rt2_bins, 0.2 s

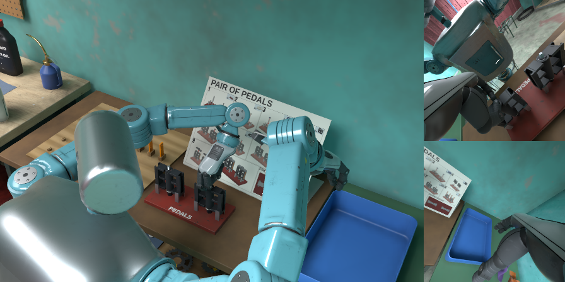R 421 -340 362, 0 0 -100, 97 -26 0, 96, tips 15 -12 123, 21 106 124, 4 106 125. L 495 8 115, 0 -1 -100, 100 9 0, 2, tips 18 -34 106, 19 -58 109, 6 -44 63. Base. Camera -294 -671 1067, 61 52 -60, 66 -75 1

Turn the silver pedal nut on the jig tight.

0 128 128 128 128 128 128 0 128 128 128 128 128 128 128 128 128 128 128 128 128 128 81 255 128 128 128 128 128 128 128 128 128 128 128 128
